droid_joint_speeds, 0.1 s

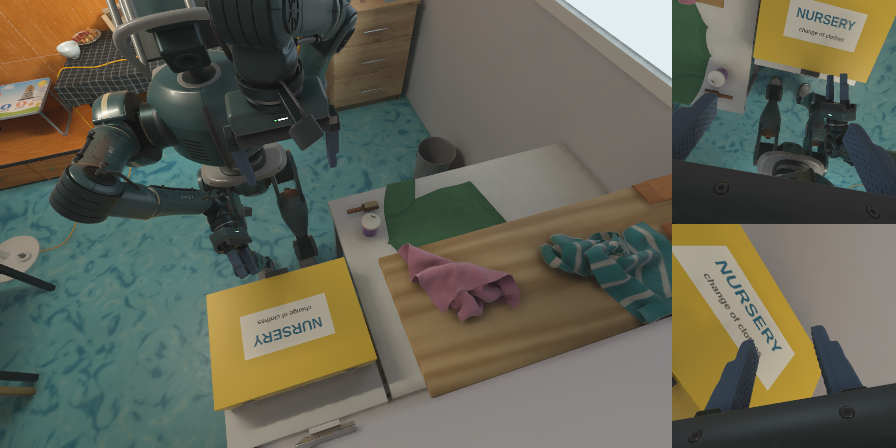R joints 114 -3 -142 134 14 -91 84, 416 -16 993, 91 25 -33, 40 -33 85, 47. L joints 149 11 -129 47 -33 115 -151, 456 152 1390, 0 0 -100, 0 -100 0, 110. Torso joints 423. Base. Camera 760 145 1730, -49 11 -86, 27 96 -3

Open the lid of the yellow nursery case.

[-0.55, -0.15, -0.25, 0.00, -0.64, -0.64, -0.31, 0.58, -0.01, -0.01, 0.00, -0.03, 0.00, 0.02, -0.01, 0.00, -0.003, 0.000, 0.000, 0.00]
